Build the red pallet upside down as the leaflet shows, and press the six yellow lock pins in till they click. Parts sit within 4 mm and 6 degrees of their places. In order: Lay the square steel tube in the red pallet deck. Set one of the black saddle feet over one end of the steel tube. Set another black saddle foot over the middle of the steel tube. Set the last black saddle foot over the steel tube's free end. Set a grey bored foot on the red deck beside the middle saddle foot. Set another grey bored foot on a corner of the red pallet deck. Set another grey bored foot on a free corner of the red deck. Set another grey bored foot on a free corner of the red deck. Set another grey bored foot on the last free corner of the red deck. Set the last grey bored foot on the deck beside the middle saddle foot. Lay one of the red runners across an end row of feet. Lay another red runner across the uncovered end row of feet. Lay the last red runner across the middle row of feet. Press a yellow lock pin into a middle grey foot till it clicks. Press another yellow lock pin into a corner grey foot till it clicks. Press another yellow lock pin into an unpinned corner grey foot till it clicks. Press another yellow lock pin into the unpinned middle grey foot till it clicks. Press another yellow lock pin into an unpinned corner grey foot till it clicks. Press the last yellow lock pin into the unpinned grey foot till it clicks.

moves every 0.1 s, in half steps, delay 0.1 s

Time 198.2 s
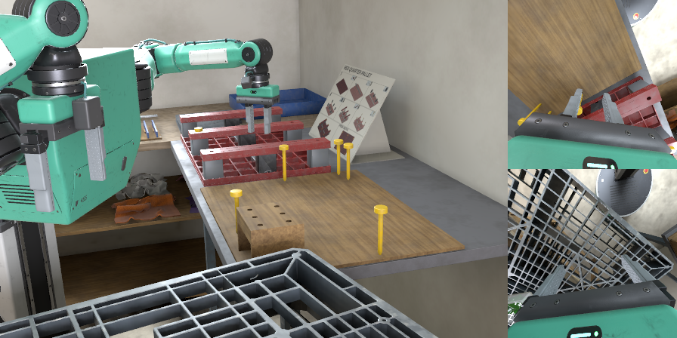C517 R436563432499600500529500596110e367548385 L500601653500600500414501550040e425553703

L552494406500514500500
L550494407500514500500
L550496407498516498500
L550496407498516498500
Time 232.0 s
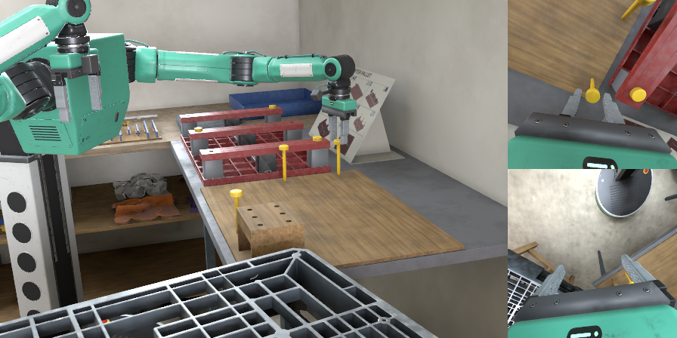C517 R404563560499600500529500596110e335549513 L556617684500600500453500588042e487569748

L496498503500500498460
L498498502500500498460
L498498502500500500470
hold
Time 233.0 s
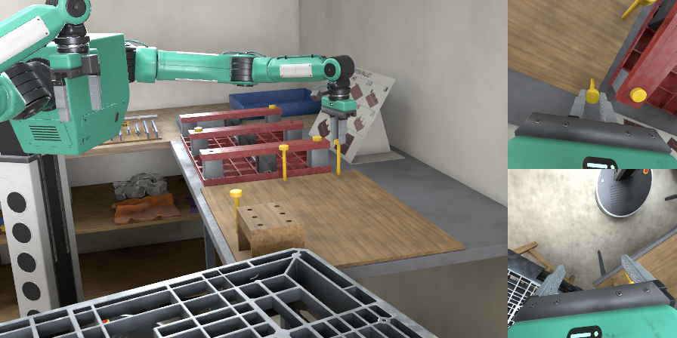C517 R404563560499600500529500596110e335549513 L555616684500600500453500588025e487568748

L497422505
L494406513
L486408537
L478420562
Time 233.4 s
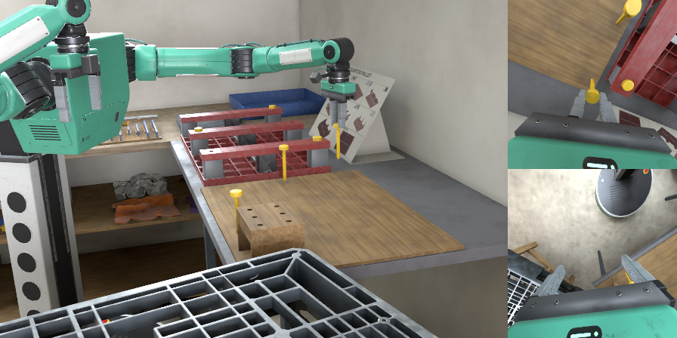C517 R404563560499600500529500596110e335549513 L555599685500600500453500588025e487560751

L471438584
L469450594e478484579
L466462599e469486584
L464472599e469490580
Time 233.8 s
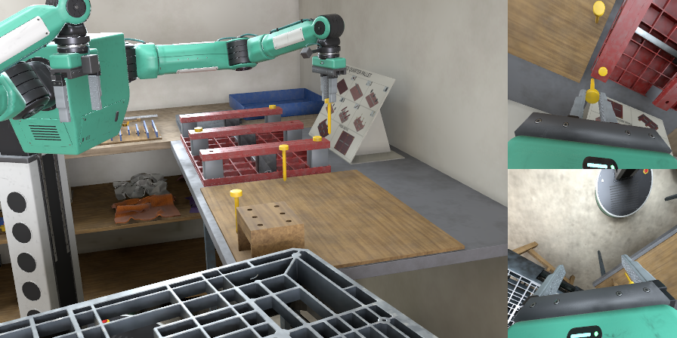C517 R404563560499600500529500596110e335548513 L549586704501600500453500588025e482556769

L464478601e461482581
L466480601e458480578
L464482603e455490574
L464486603e449498573
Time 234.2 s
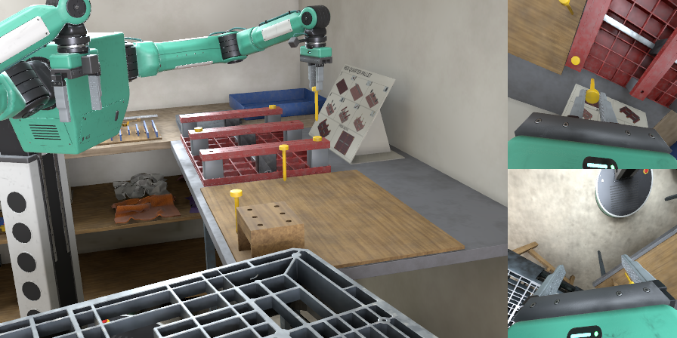C517 R404563560499600500529500596110e335548513 L541582726500600500453500588025e472553787

L464490603
L464492601
L462496603
L464504601
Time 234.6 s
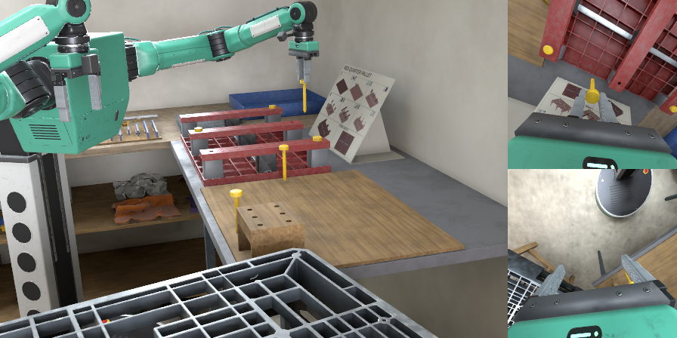C517 R404563560499600500529500596110e335548513 L534580748500600500453500588025e459554803

L467516593
L472528578
L482538550
L491538522
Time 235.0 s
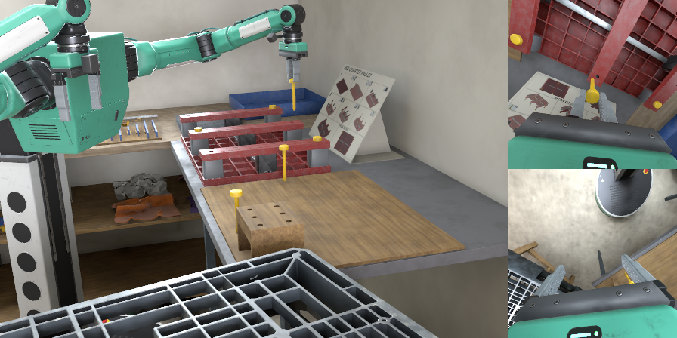C517 R404563560499600500529500596110e335548513 L528585767500600500453500588025e448556812

L497528505
L498514498
L498506498
L498504500
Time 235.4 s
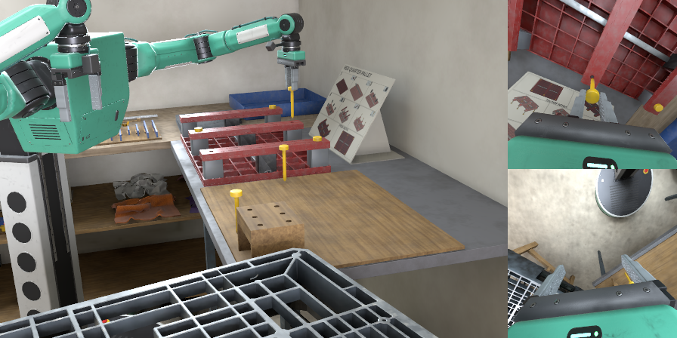C517 R404563560499600500529500596110e335548513 L527591768500600500453500588025e447557813

hold
hold
hold
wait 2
L497498496
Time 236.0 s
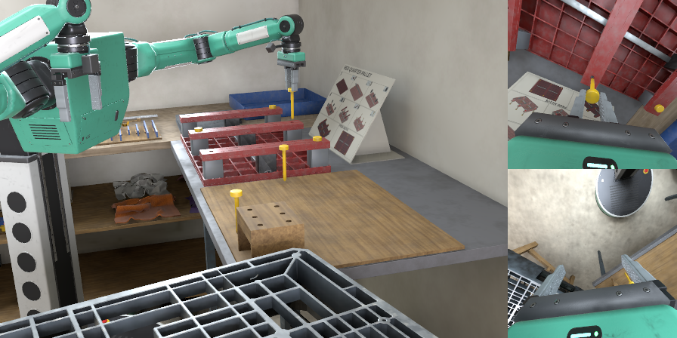C517 R404563560499600500529500596110e335548513 L527591768500600500453500588025e447557813

hold
hold
hold
L496506501
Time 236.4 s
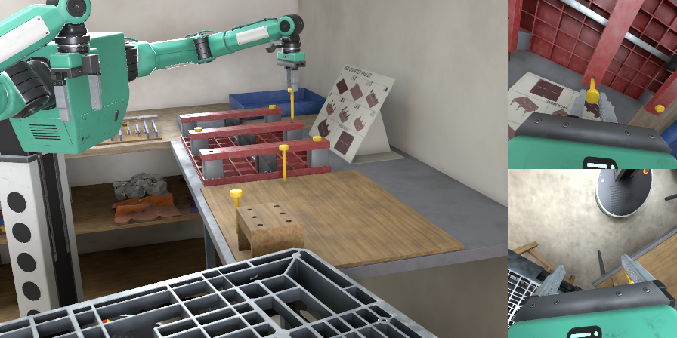C517 R404563560499600500529500596110e335548513 L527591768500600500453500588025e447557813

L496514501498500500500
L496516501
L498516500
L498514500
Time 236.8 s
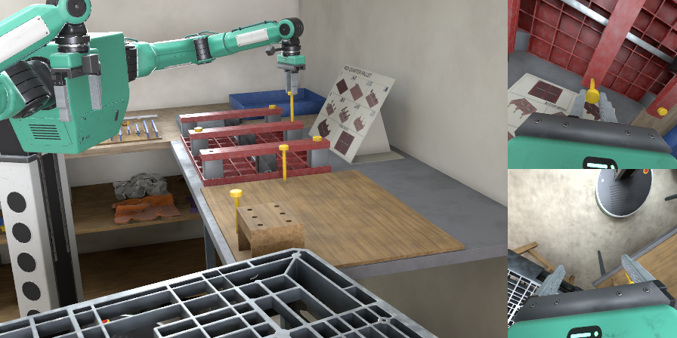C517 R404563560499600500529500596110e335548513 L527595768500600499453501588025e446558813

L498512500
L498514498
L496516499
L496516501
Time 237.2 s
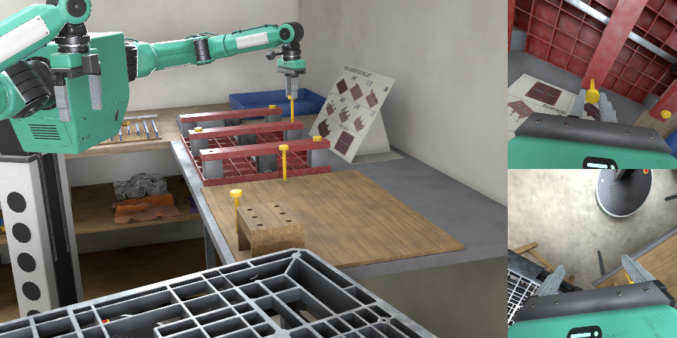C517 R404563560499600500529500596110e335548513 L527599768500600499453501588025e446559813

L498512500
L498506498
hold
hold
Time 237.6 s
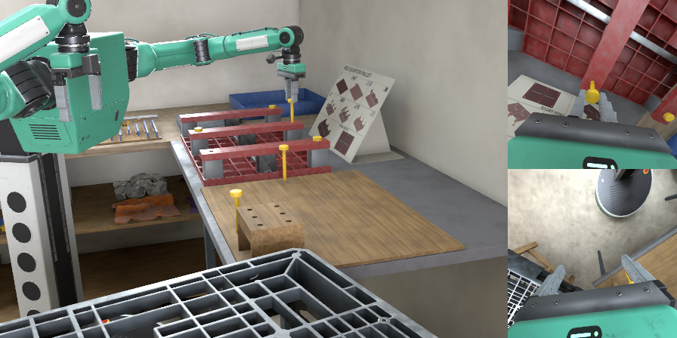C517 R404563560499600500529500596110e335548513 L527601768500600499453501588025e446559814

L498498500
L498502500
L498522500
L496542501
L496548501e498500502
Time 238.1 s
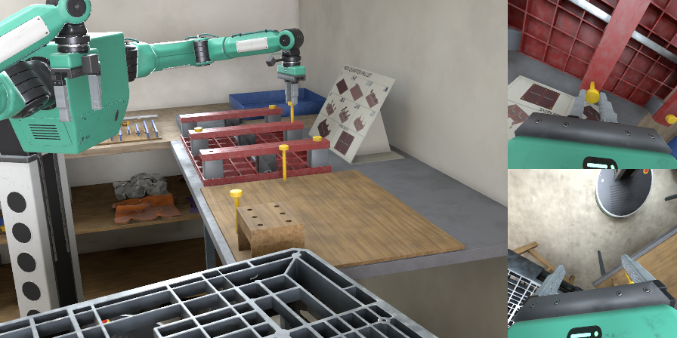C517 R404563560499600500529500596110e335548513 L527605768500600499453501588025e445560814

L498546500e500500500
L498550500e504508497
L500552500e504510497
L500548500e502512498
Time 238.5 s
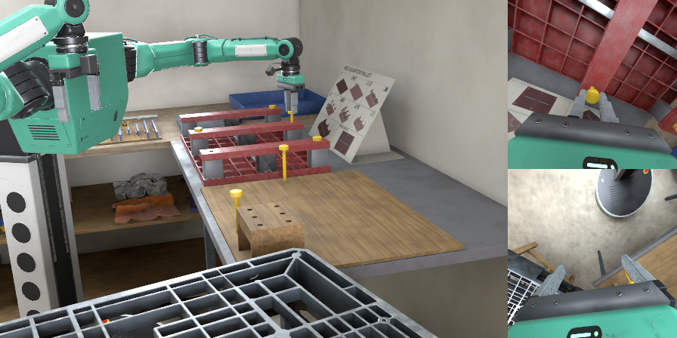C517 R404563560500600500529500596110e336548513 L527612768500600500453500588025e445560814

L498544500
L498542500
L498542500
L498538500
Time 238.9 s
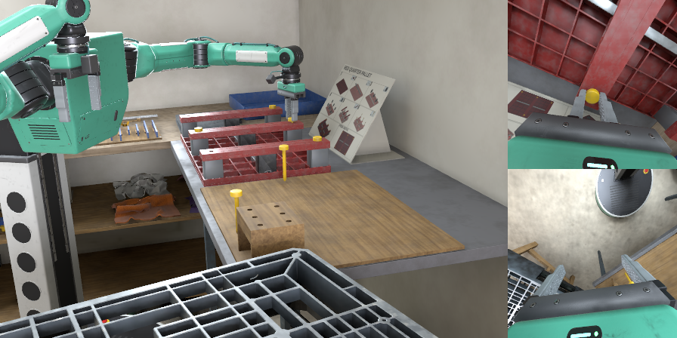C517 R404563560500600500529500596110e335548513 L527619768500600500453501588025e445562814

L498534500
hold
L498536500
hold
hold
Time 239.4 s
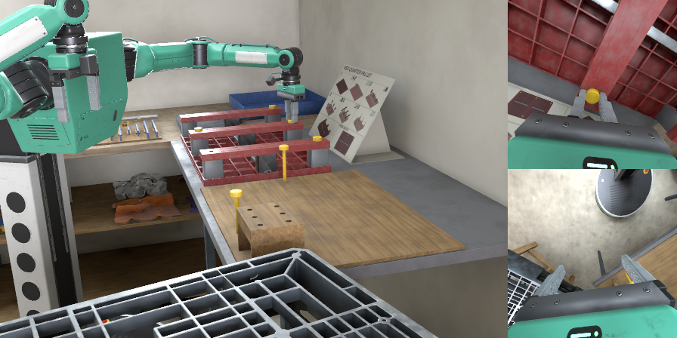C517 R404563559500600500529500596110e336548513 L527619768501600500452501588025e445562814

L498516500
L498500500
L498496500
L498494500
hold
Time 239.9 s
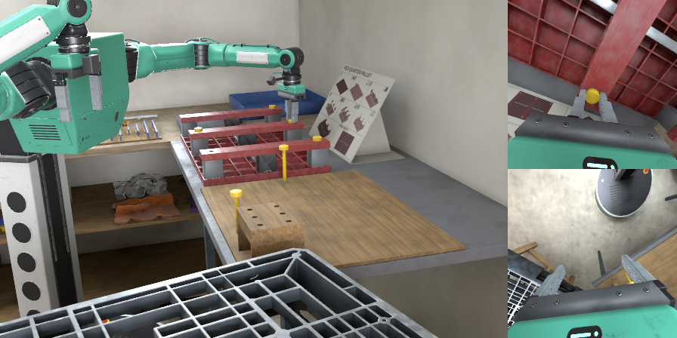C517 R405563560499600500529500596110e336548513 L527619768500600499453501588025e445562814

hold
hold
hold
L498496498500500500515
hold
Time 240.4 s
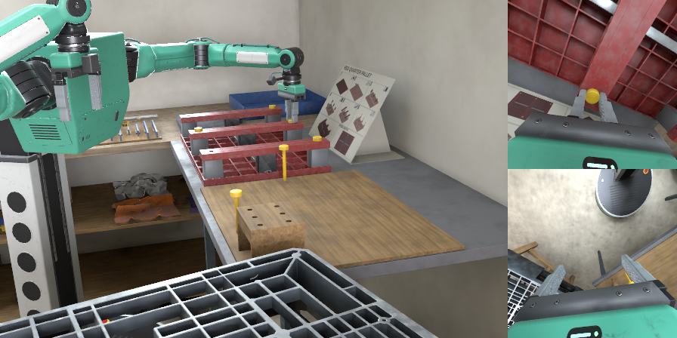C517 R404563560499600500529500596110e335548513 L527619768500600499453501588027e445562814

L498498500
hold
L498496500
L497476496
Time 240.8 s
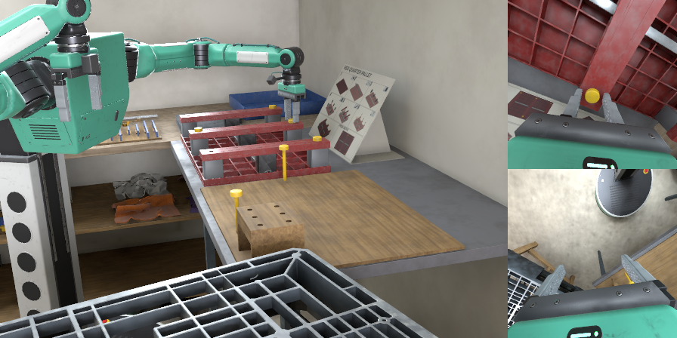C517 R404563560499600500529500596110e335548513 L527618768499600499453500588040e445562814

L496456488500502500500
L492446461500510500500
L491444431500518500500
L489454411500528500500e540492471
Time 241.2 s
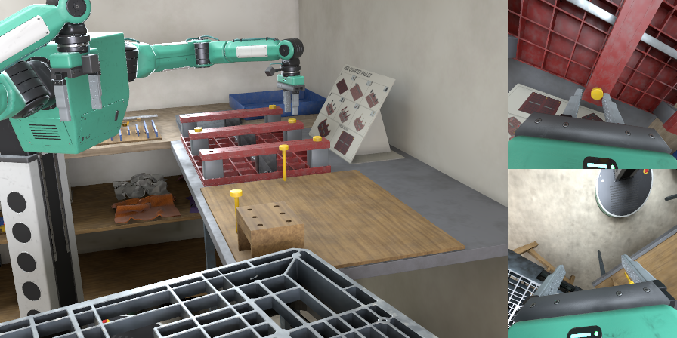C517 R404563560499600500529500596110e335548513 L526607760500600499459501591040e448561812

L485468397500534500500e543492467
L484476393500538500500
L485482395500538500500
L485484395500538500500
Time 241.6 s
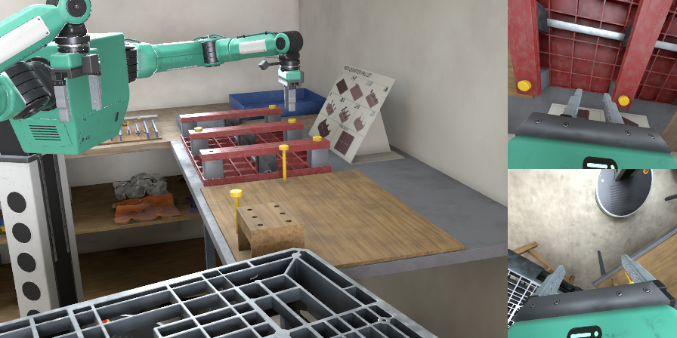C517 R404563560499600500529500596110e336549513 L523602737500600500486500599040e458560803

L485486397500538500500
L487488395500538500500
L487492395500536500500e550496437
L484494393498538500500e549494431
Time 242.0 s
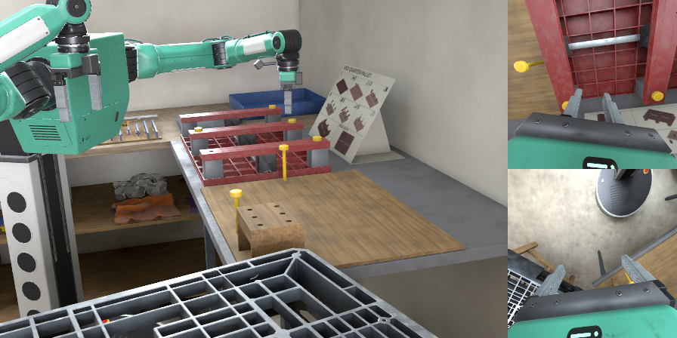C517 R404563560499600500529500596110e335548513 L520600713500600500514500599040e469560791

L485496395498538498500e546498432
L485502397500538498500
L487506397500536500500
L487514399498532500500
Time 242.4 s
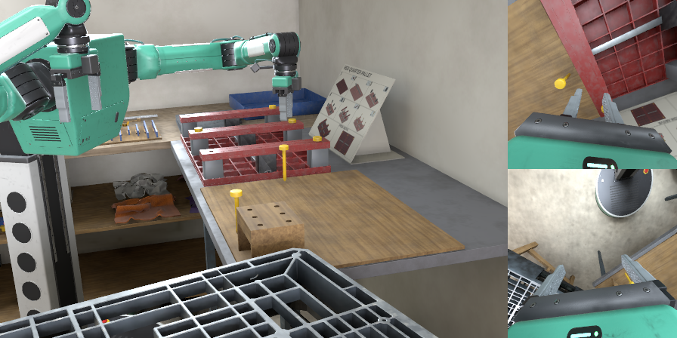C517 R404563560500600500529500596110e336549513 L517600690500600500542500591040e479560774

L487526411500526500500
L490534439500514500500
L493536469
L497528492
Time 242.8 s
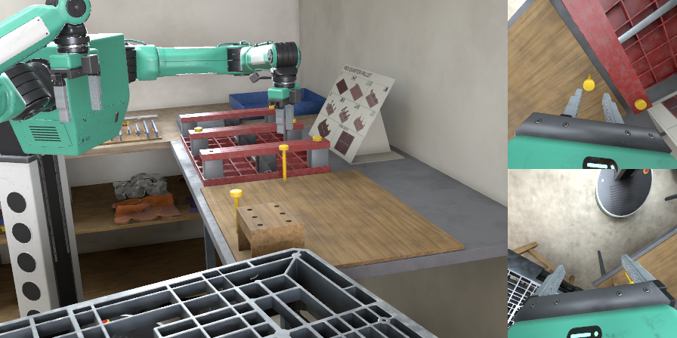C517 R404563559499600500529500596110e336549513 L516607675500600501553500585040e484564763

L498516500
L498506502
L498504502
hold
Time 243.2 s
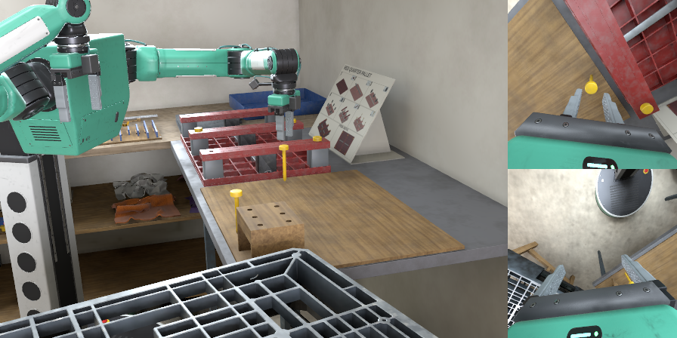C517 R404563560500600500529500596110e336549513 L515610675500600500553500585040e484565763

hold
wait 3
L499500504
hold
hold
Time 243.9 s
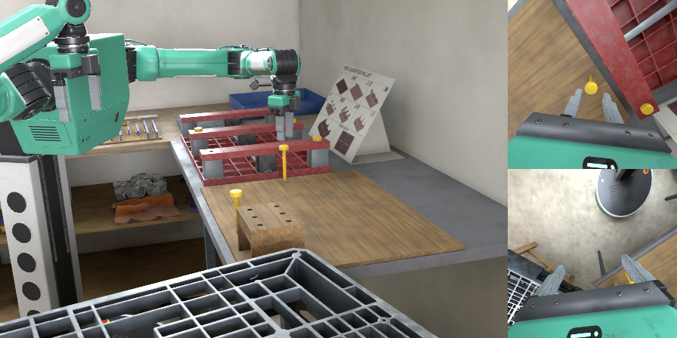C517 R404563560499600500529500596110e336549513 L515610675500600500553500585040e484565763

hold
L494514501e500502498
L490528500e498506502
L490532502
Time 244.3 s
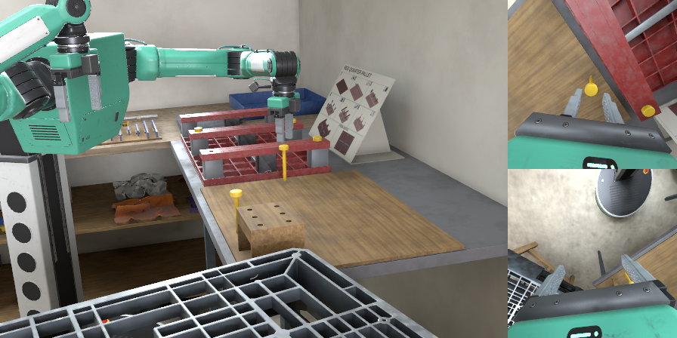C517 R404563560499600500529500596110e335548513 L515613675500600500553500585040e483565763

L494526501
L498512502
L498504502
hold
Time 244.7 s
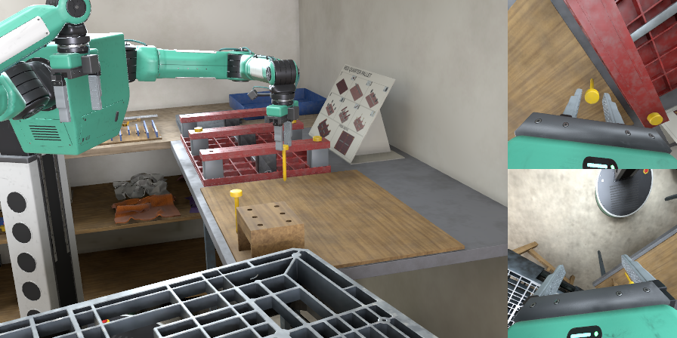C517 R404563560499600500529500596110e335549513 L514617675500600500553500585040e483567764

L498498502500500498460
hold
hold
hold
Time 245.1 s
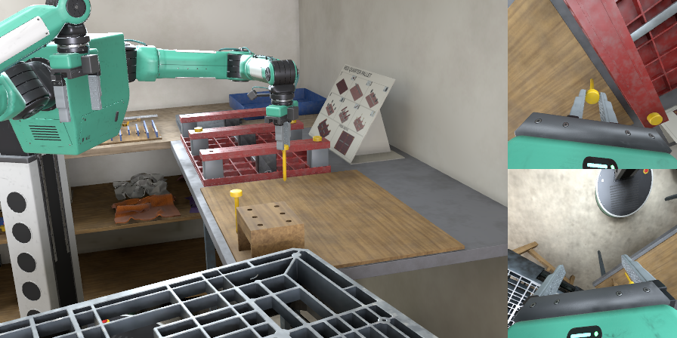C517 R404563560499600500529500596110e335549513 L514617675501600500553500585025e483567764

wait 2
L498478500
L496454501
L483432505500502500500
L465420508500506502500
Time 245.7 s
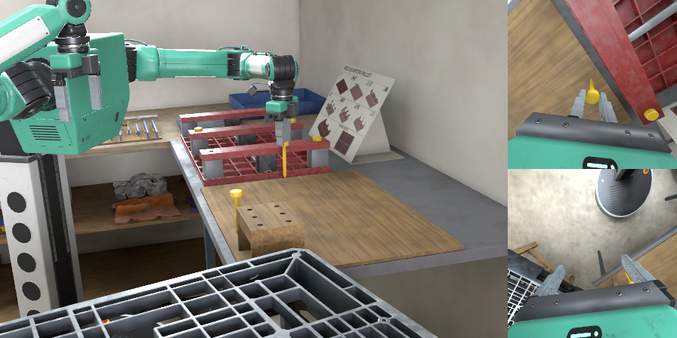C517 R404563560499600500529500596110e335549513 L514611675501600500553500585025e483564764

L443420511500514500500
L428432516500522500500
L416444518500528500500e492474524
L410456517500530502500e493478521
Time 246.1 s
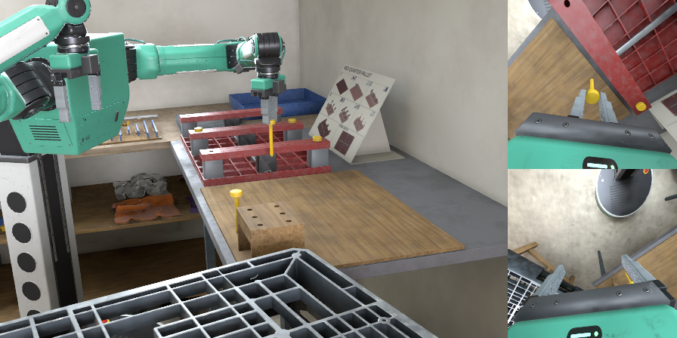C517 R404563560499600500529500596110e335548513 L501595677501600500563499578025e482558769

L406462518500530502500e491470520
L404470518500532502500e489460522
L400472519500532502500e491466518
L400478519500532502500e494482513
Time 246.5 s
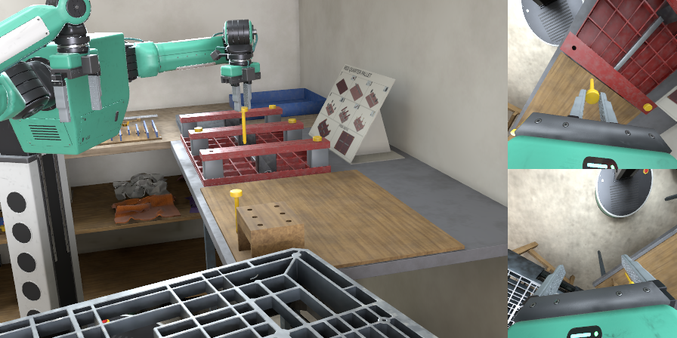C517 R404563560499600500529500596110e335549513 L480587681501600500579499561025e480550773

L412488517500524500500
L425502514500516500500
L451516508500508502500
L476526504
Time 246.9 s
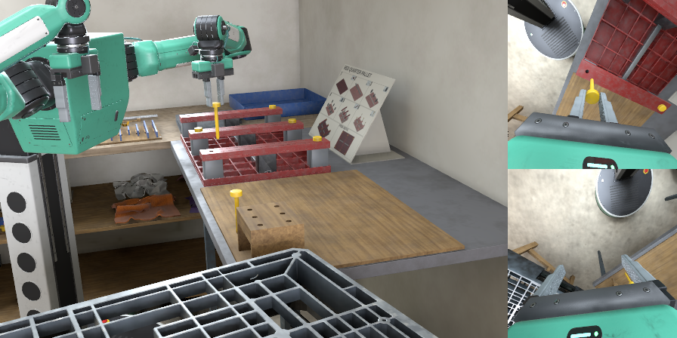C517 R404563560499600500529500596110e335548513 L463586684502600500588498547025e479550774

L492524503
L498516502
L498508502
L498504502
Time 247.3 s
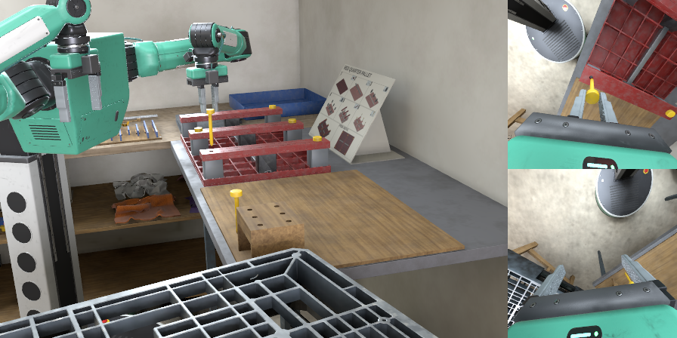C517 R404563560499600500529500596110e335548513 L461591684501600500588499547025e479552774

L498502502
hold
L498500502
hold
hold
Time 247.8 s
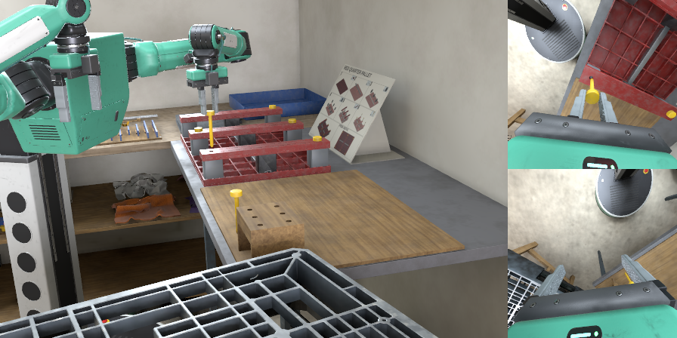C517 R404563560499600500529500596110e335548513 L461591684501600500588499547025e479552775

L496510501
L494518499
L496518501500500498500
L498516502
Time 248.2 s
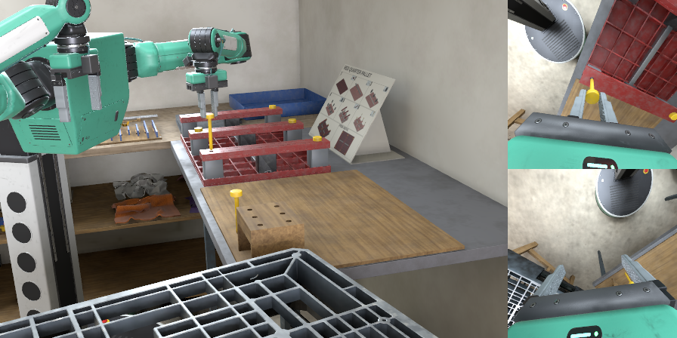C517 R404563560499600500529500596110e335548513 L461594684501600500588499547025e479554774

L498514502
L498514502
L498516502
L496516503
